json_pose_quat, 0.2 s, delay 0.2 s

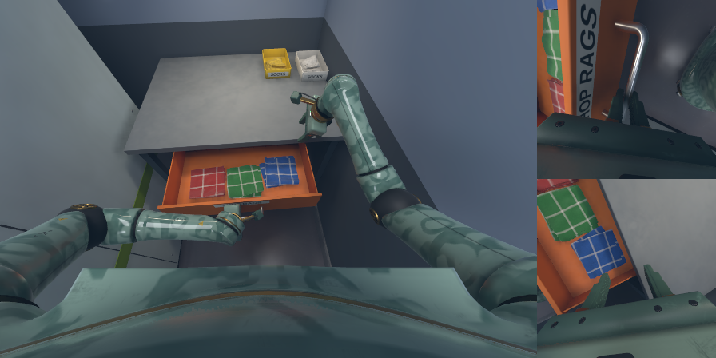R 589 -118 901, 34 25 -90, 94 -10 33, 60. L 340 116 702, 42 3 -91, -90 -9 -42, 12. Base. Head 0 60. Camera 131 0 1357, 50 0 -87, 0 -100 0
{"right": {"position": [0.589, -0.118, 0.901], "rotation": [0.026, 0.708, 0.671, 0.217], "gripper": 0.060}, "left": {"position": [0.340, 0.116, 0.702], "rotation": [0.158, -0.722, 0.657, -0.148], "gripper": 0.012}, "base": [0.000, 0.000, 0.000], "head": [-0.001, 1.048]}

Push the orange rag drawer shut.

{"right": {"position": [0.590, -0.118, 0.900]}, "left": {"position": [0.401, 0.121, 0.703], "rotation": [0.226, -0.701, 0.643, -0.211], "gripper": 0.000}, "head": [-0.003, 1.047]}
